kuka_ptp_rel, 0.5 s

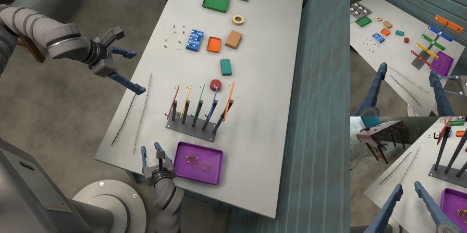R joints 1 34 -23 135 -148 76 -41, 400 -53 884, 36 73 -58, 90 -45 -1, 36. L joints 80 46 -60 133 -147 110 14, 500 114 1119, 56 -27 -78, -50 -86 -6, 124. Camera 243 -268 1781, 33 25 -91, 70 -71 6

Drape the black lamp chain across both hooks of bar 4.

R: PTP_REL {A1 -4.14, A2 -7.01, A3 -7.11, A4 -0.41, A5 -1.37, A6 -6.79, A7 -3.78}
L: PTP_REL {A1 -10.93, A2 3.18, A3 -3.71, A4 -5.37, A5 -4.82, A6 -6.03, A7 -0.38}
L: GRIP(45.3)
